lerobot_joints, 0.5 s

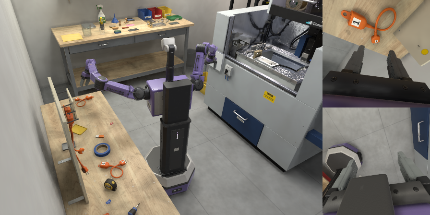R joints 156 14 -44 88 30 -78 -26, 415 -568 170, 0 0 -100, 0 -100 0, 94. L joints 144 67 33 75 -61 -111 72, 492 636 156, -3 43 -90, -61 70 36, 52. Torso joints 589. Base. Camera -1444 593 1240, 76 -27 -59, -32 -95 2
{"right_j1.pos": 156.2, "right_j2.pos": 13.5, "right_j3.pos": -43.9, "right_j4.pos": 88.1, "right_j5.pos": 29.9, "right_j6.pos": -77.7, "right_j7.pos": -26.4, "right_grip.pos": 100, "left_j1.pos": 144.0, "left_j2.pos": 67.0, "left_j3.pos": 33.3, "left_j4.pos": 74.7, "left_j5.pos": -60.5, "left_j6.pos": -111.2, "left_j7.pos": 72.0, "left_grip.pos": 55, "t1.pos": 588.8, "forward.pos": 0.0, "left.pos": 0.0, "turn_left.pos": 0.0}

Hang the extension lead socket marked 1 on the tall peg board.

{"right_j1.pos": 156.2, "right_j2.pos": 13.5, "right_j3.pos": -43.9, "right_j4.pos": 88.0, "right_j5.pos": 29.9, "right_j6.pos": -77.9, "right_j7.pos": -26.3, "right_grip.pos": 100, "left_j1.pos": 140.5, "left_j2.pos": 63.6, "left_j3.pos": 29.3, "left_j4.pos": 62.3, "left_j5.pos": -36.2, "left_j6.pos": -108.0, "left_j7.pos": 111.4, "left_grip.pos": 55, "t1.pos": 587.9, "forward.pos": 0.0, "left.pos": 0.0, "turn_left.pos": 0.0}
